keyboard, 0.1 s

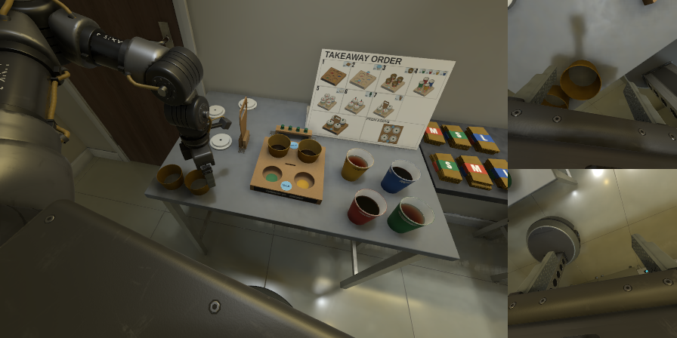R 578 318 -5, 0 100 0, 92 0 -39, 110. L -141 483 368, 1 100 1, 40 0 -92, 100. Base. Head 23 53. Camera 1378, 0 80 61, 100 0 0

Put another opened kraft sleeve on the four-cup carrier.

L> a10 f5
